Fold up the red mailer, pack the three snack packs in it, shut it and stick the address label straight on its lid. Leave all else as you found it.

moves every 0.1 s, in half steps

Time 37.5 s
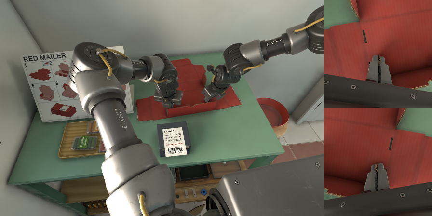C552 R546669392484595526586500552002e607569363 L502669384507595530598500479002e456570331

R536500513500578500500 L462500501500420500500
R545500512500596500500 L453500496500404500500
R544500507500594500500e476512497 L457500491500408500500e526504512
R535500502500576500500 L468500490500426500500
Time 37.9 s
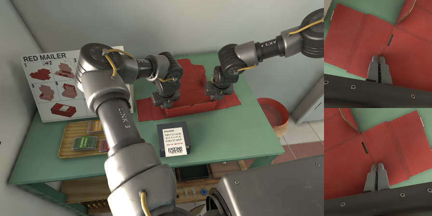C552 R554670394502595531600500492002e604571363 L493670383488595528591500540002e459571333

R524500497500552500515 L478500491499448502516
R514500496500530500500 L487500494500470500500
R510498501498518499500 L492500500500480500500
R511498518493518502500 L483498514495480496500
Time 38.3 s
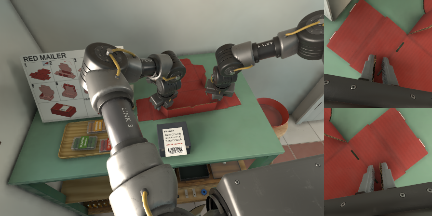C552 R557669394508595530596500472017e602573363 L491669382482595525582500558018e461572334

R517498534489526503500 L473498525492474493500
R530496545484544503500 L459496531486458490500
R539494537482556505500 L453496523484444491500
R542494513482564503500 L456492501483436493500
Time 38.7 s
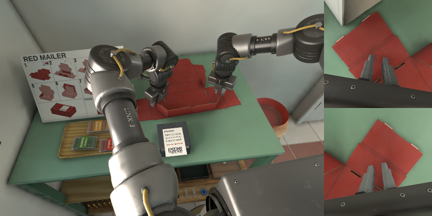C552 R563669401513598515582498443017e602575363 L482669388483598510558502581018e463574335

R543494488485566500532e502500501 L466492475487434496532e504500501
R532492466491566501500e512482502 L480492456491434495500e491488495
R521490452496566505500e532478506 L493492448498432493500e476482488
R508494442501566509500e548480508 L510494442503434490500e460478479
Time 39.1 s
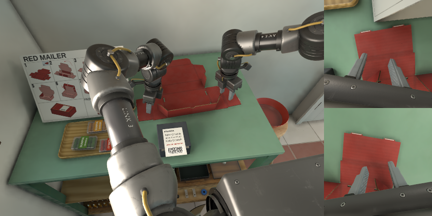C552 R569667394514599503548495413049e605574364 L479667379486599498516504599050e462573334

R502494440503564511500e550484509 L520494443507438492500e455482476
R497494449503552509500e542490507 L521494452507448492500e462492480
R497496463502536507500e528500504 L514496467506464495500
R498500480501518504500e514502502 L507498483503482497500
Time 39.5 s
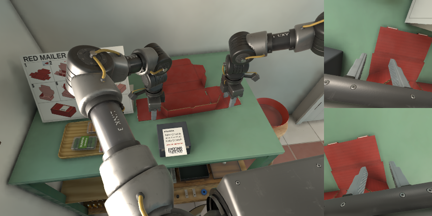C552 R569666385509600502518500402049e614572365 L482666371491600499485499599050e454571330

hold
hold
hold
hold
R473500494499500504503 L529500503500500494503
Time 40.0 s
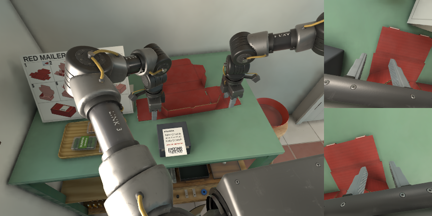C552 R568666385508600501517500401049e614572365 L483666370491600499483500599050e453571330

R445500489499498510500 L557500505502498488500
R423500485497498516500 L577500509503498484500
R421498486498500520500 L578500512504500480500
R421500486497500522500 L580500512503500478503
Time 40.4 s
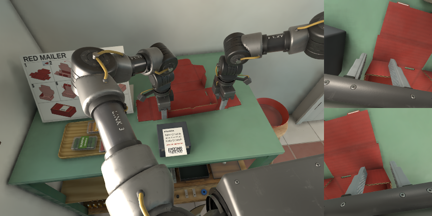C552 R558666383501600500518500402052e610574365 L494666372499600500482500598050e456573332

R426500488497500522500 L574500512505500478500
R440500490497500518500 L560500510503500484500
R461498492496500511496 L538498506501500490496
R481500492498500506500 L521498500502500494500e502496501
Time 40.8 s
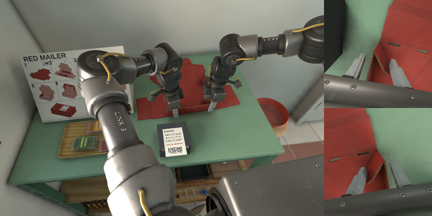C552 R544666380487599498517500401052e607577364 L507666374512599502482500598054e458576333

R494500492 L508500494
R500500492500500500496 L502500492501500498496
R502498494 L500498494
R501500498500500500496 L501500496500500500496
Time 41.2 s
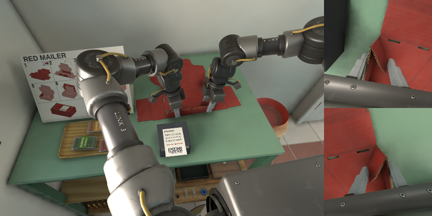C552 R543666379487599497517500402045e608577364 L508666373514599503482500598046e457575332

hold
R500500500500500500496 L500500500500502500496
hold
R500500500500500500496 L498500499500500500496
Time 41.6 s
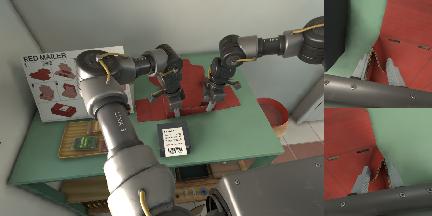C552 R543666379487599497517500401037e608577364 L509666373514599503483500599038e457575332

hold
R502500501500500500496 L500500500500500500496
hold
R501500498500500500496 L500500500500500500496
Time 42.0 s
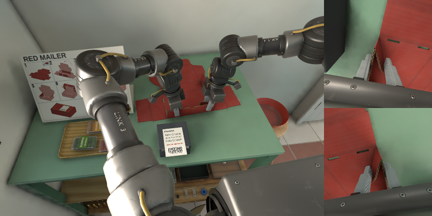C552 R543666379487599497517500401029e608577364 L508666373514599503483500598030e457575332

hold
R500500500500500500496 L500500500500500500496
hold
R500500500500500500496 L500500500500500500496
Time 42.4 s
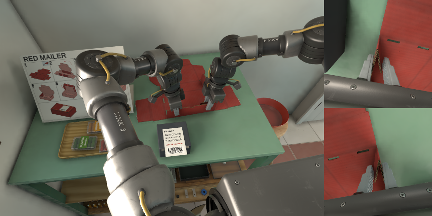C552 R543667379487599498517500401021e608577364 L508667373514599503483500598022e457575332

hold
R500498500500500500496 L501498498500500500496
hold
R500500500500500500496 L500500500500500500496
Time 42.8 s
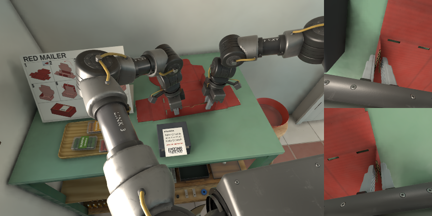C552 R543666379487599498517500401014e608577364 L508666373514599503483500598014e457575332

L500500500
R501500498500500500497 L500500500500500500497
hold
hold
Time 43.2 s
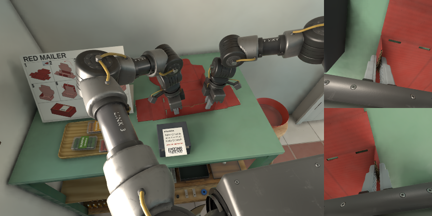C552 R543666379487599498517500401008e608577364 L508666373514599503482499598009e457575332

hold
L500500500500500500497
hold
R500500500
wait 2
R500500500500498500505 L500500500498502499505
R500500506 L501500504
R499500510500498500523 L499500510500500500522
